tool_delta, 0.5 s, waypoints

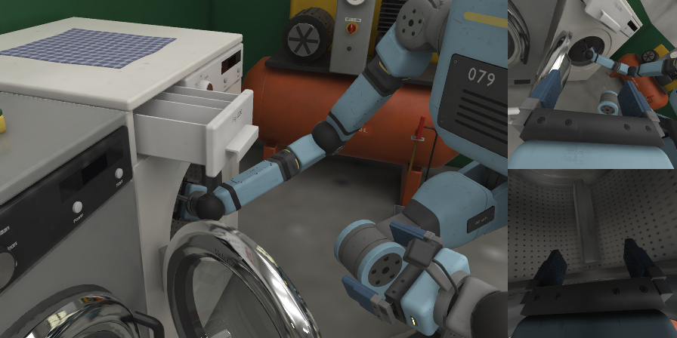R -191 696 1124, -59 28 76, 17 -87 46, 94. L 181 389 480, -60 14 79, 68 -43 60, 94. Camera 1112, 2 47 88, 100 -4 0

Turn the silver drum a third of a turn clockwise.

R494473610497483499481 L500500500
